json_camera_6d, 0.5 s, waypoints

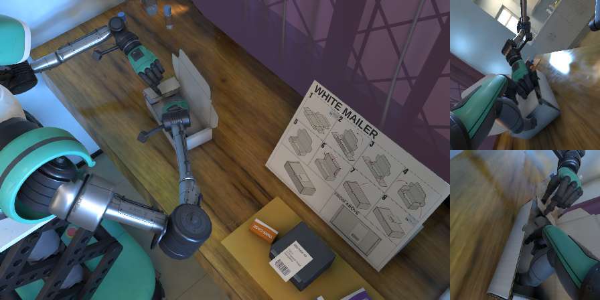R -139 -67 1442, 21 43 88, -40 -78 48, 46, tips 9 3 123, 14 85 125, 6 44 73, -10 40 65, -21 40 58. L -210 -185 1460, 49 72 50, -33 -38 87, 30, tips 15 -12 124, 15 -70 125, 7 -44 68, -10 -41 60, -21 -40 55. Base. Camera 1185, 0 -55 -84
{"right": {"position": [-0.139, -0.067, 1.442], "rotation": [-0.890, 0.456, -0.009, -0.404, -0.778, 0.480], "gripper": 0.046, "thumb": [0.009, 0.003, 0.123], "index": [0.014, 0.085, 0.125], "middle": [0.006, 0.044, 0.073], "ring": [-0.010, 0.040, 0.065], "little": [-0.021, 0.040, 0.058]}, "left": {"position": [-0.210, -0.185, 1.460], "rotation": [-0.808, 0.586, -0.054, -0.331, -0.376, 0.865], "gripper": 0.030, "thumb": [0.015, -0.012, 0.124], "index": [0.015, -0.070, 0.125], "middle": [0.007, -0.044, 0.068], "ring": [-0.010, -0.041, 0.060], "little": [-0.021, -0.040, 0.055]}, "base": [0.000, 0.000, 0.000]}

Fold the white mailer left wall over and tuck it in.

{"right": {"position": [-0.137, -0.054, 1.458], "rotation": [-0.894, 0.447, -0.027, -0.406, -0.783, 0.471], "gripper": 0.042, "thumb": [0.015, 0.007, 0.124], "index": [0.015, 0.086, 0.126], "middle": [0.006, 0.044, 0.073], "ring": [-0.010, 0.040, 0.065], "little": [-0.021, 0.040, 0.057]}, "left": {"position": [-0.210, -0.189, 1.466], "rotation": [-0.810, 0.583, -0.060, -0.337, -0.379, 0.862], "gripper": 0.013, "thumb": [0.017, -0.043, 0.118], "index": [0.019, -0.045, 0.116], "middle": [0.007, -0.044, 0.067], "ring": [-0.011, -0.042, 0.060], "little": [-0.021, -0.040, 0.054]}, "base": [0.000, 0.000, 0.000]}
